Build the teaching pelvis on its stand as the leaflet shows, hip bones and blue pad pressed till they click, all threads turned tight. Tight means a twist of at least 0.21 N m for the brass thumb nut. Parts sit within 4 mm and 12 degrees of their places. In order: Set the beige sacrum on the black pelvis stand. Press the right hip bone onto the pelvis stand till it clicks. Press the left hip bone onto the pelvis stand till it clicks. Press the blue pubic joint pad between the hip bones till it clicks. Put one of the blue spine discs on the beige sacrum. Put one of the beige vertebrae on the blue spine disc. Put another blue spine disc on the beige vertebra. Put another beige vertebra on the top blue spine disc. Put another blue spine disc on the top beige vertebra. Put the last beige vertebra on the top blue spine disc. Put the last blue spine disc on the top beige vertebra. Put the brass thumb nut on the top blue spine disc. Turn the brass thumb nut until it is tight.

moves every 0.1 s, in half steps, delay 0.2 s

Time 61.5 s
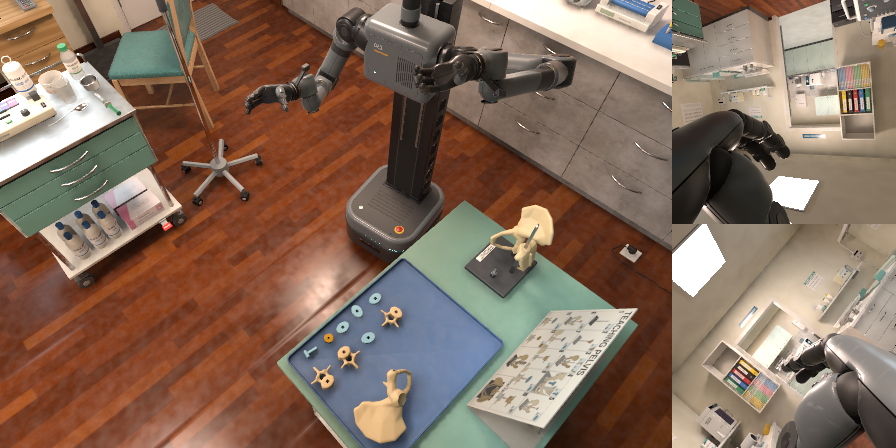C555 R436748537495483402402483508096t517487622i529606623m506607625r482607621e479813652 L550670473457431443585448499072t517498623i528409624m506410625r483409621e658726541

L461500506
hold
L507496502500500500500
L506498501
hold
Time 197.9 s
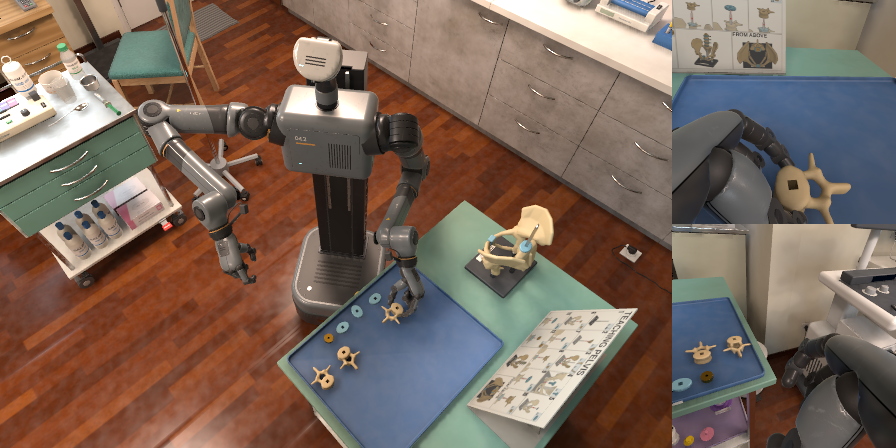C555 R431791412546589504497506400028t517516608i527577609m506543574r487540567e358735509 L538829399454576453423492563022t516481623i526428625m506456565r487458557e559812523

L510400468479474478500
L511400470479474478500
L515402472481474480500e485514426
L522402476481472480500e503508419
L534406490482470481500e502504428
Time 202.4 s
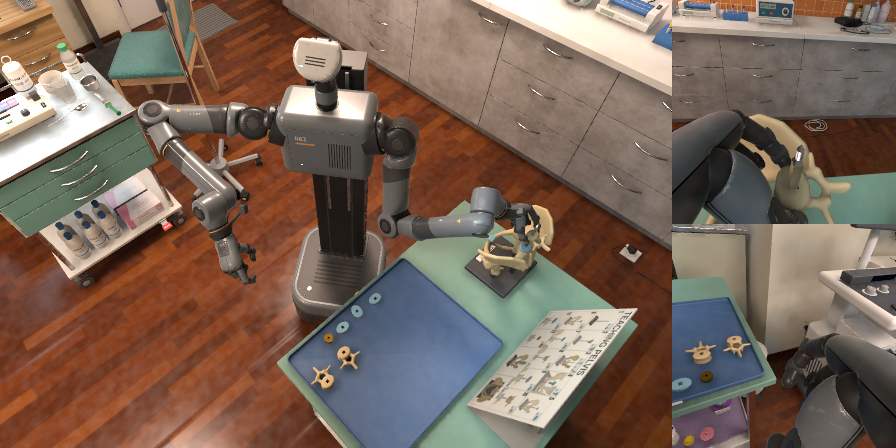C555 R430791411546589504497506400028t517516608i527577609m506543574r487540567e358735509 L633792436546576454438490422023t516480624i526428625m506455564r486457556e538814470

L501526502e504510530
L501516502
hold
hold
hold
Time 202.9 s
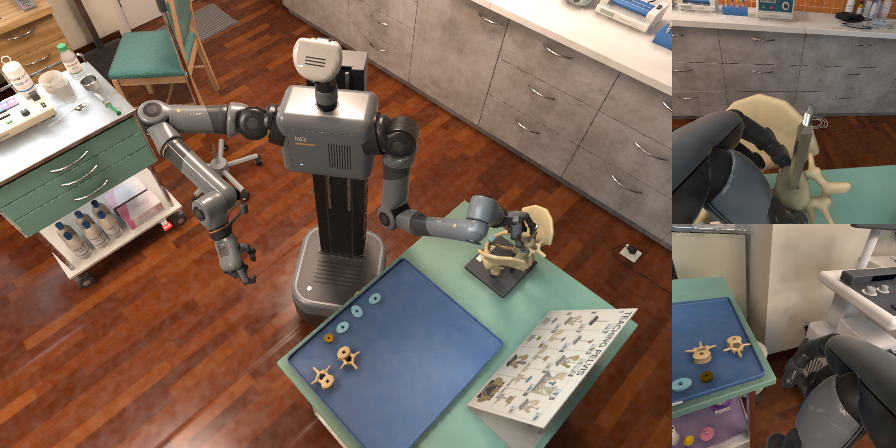C555 R430791411546589504497506400028t517516608i527577609m506543574r487540567e358735509 L633798436545576454438489422023t516481624i526428625m506455564r486457556e538817477

Lt501493499i499506499
Lt499500500i500501500
Lt500501500i500499500
Lt500501500i500498500
Lt500501500i500498500
Lt500502500i500497500
Lt501507500i501494500m500501504r500501504
Lt501506500m500500506r500501505
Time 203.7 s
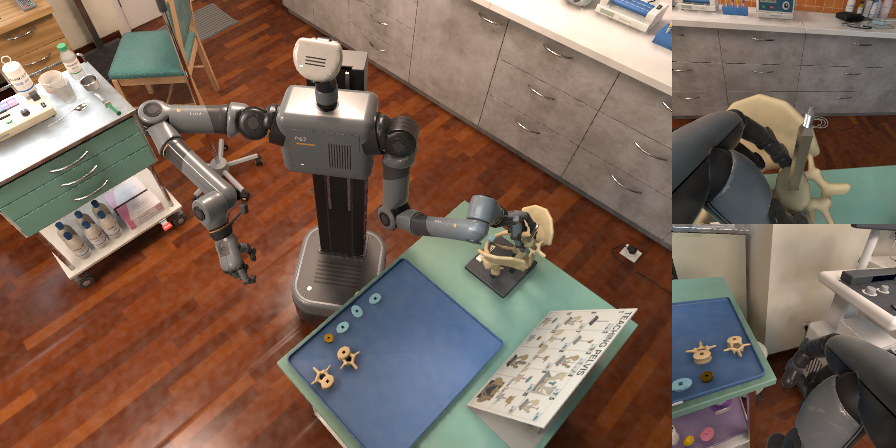C555 R431791411546589504497506400028t517516608i527577609m506543574r487540567e358735509 L633798436545576454438489422027t516483624i526426625m506455564r486457556e538817477

Lt501504500m500500506r500500506
L499500498t500501500i500498500m500500506r500501506
Lm500501505
Lt500499500m500501504r500501504
hold
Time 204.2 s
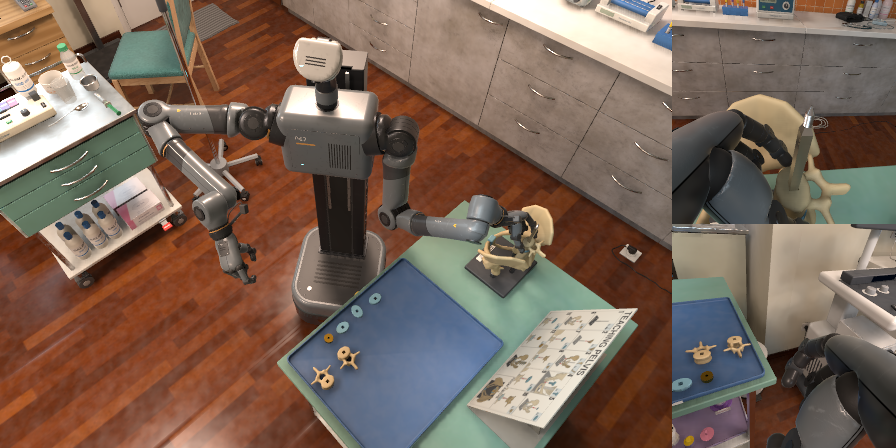C555 R431791412546589504497506400028t517516608i527577609m506543574r487540567e358735509 L633798436545576454438489422035t517489624i527420625m506456572r487459564e538817477

hold
L500476500
L495450504
L480434514
L464428525
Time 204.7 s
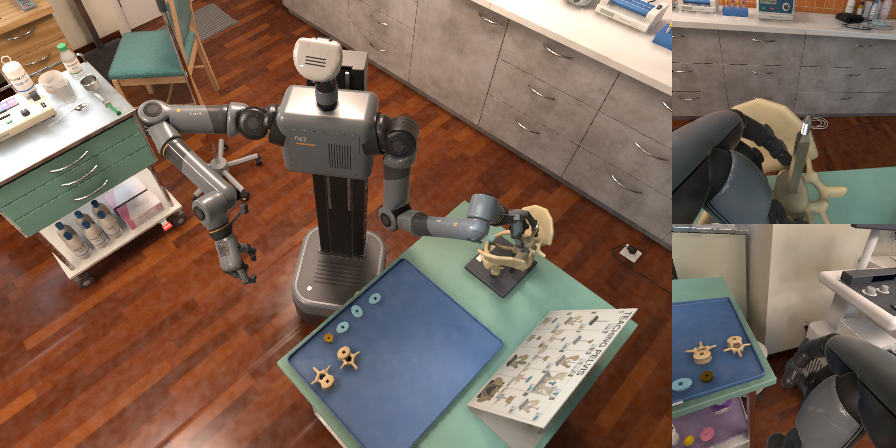C555 R431791412546589504497506400028t517516608i527577609m506543574r487540567e358735509 L633793437546576454439489422034t517488624i527419625m506456574r487459567e540816474

L453424531e518490477
L449426535e517488473
L450428534e499476446
L458426527e482460416
L494426502e488438392
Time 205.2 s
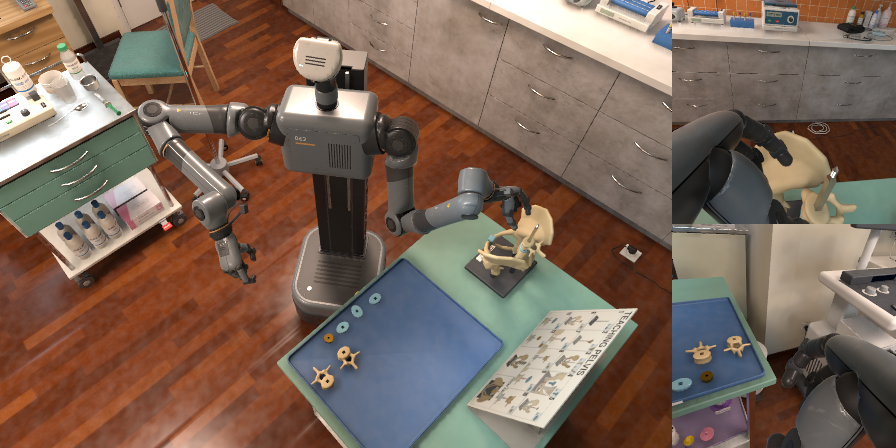C555 R431791412546589504497506400028t517516608i527577609m506543574r487540567e358735509 L621773445546576454438489422034t517488624i527419625m506456574r487459567e543812465

L532430476e505422391
L556442461e523426413
L563454457e518430431
L553466466e502440446
L535474476e494454461
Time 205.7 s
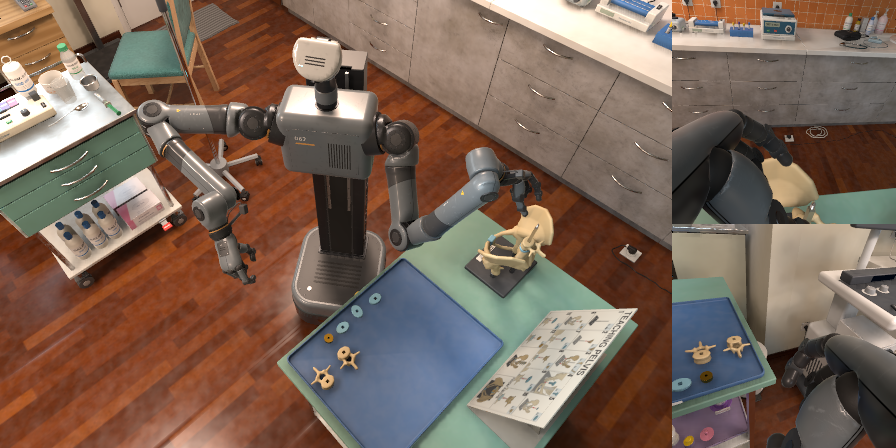C555 R431791411546589504497506400028t517516608i527577609m506543574r487540567e358735509 L628756440545577454439489422034t517488624i527419625m506456574r487459567e545793440

L515486487e493476480
hold
hold
hold
B500500497
